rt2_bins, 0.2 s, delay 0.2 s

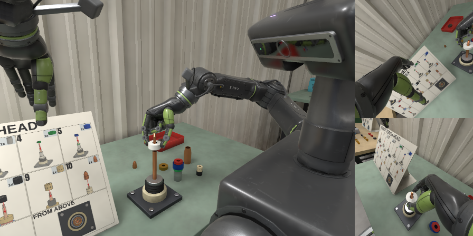R 400 0 185, -25 43 -87, 88 48 -2, 18, tips 15 23 124, 15 67 125, 7 45 63, -10 43 56, -22 42 51. L 411 245 318, 2 0 -100, -94 34 -1, 96, tips 15 12 123, 21 -106 124, 4 -106 125, -13 -107 122, -28 -104 102. Base. Camera -25 335 429, 68 -67 -30, -70 -72 3

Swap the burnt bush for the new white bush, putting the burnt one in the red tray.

0 128 128 124 128 128 128 249 128 128 128 128 128 128 128 128 128 128 128 128 128 128 128 128 128 128 128 128 128 0 128 128 128 128 128 128 128 128 128 128 128 128 128 128 128 128 128 128
